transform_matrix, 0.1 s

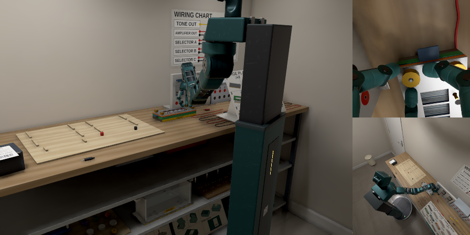R 508 -416 56, 0 0 -100, -54 84 0, 35, tips 0 -26 152, 22 13 152, -22 13 152. Base. Camera -476 1026 503, 57 -77 -29, -80 -60 2
matrix: -0.842 -0.540 0.002 0.508 -0.540 0.842 -0.001 -0.416 -0.001 -0.002 -1.000 0.056; gripper: 0.035; thumb: 0.000 -0.026 0.152; index: 0.022 0.013 0.152; middle: -0.022 0.013 0.152
base: 0.000 0.000 0.000

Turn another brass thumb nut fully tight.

matrix: -0.842 -0.540 0.002 0.508 -0.540 0.842 -0.001 -0.415 -0.001 -0.002 -1.000 0.055; gripper: 0.032; thumb: 0.000 -0.023 0.152; index: 0.020 0.012 0.152; middle: -0.020 0.012 0.152
